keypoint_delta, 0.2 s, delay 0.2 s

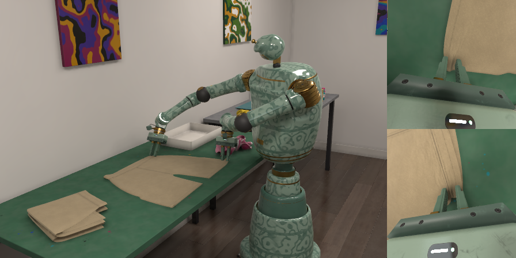R -253 746 2139, -27 86 -44, -86 -1 51, 20. L 155 748 2038, -10 98 -19, -90 0 44, 19. Base. Camera 764, -1 27 96, 100 3 0

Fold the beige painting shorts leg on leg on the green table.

R500504500496501504507501498 L498503501507499495496499500 B500500500
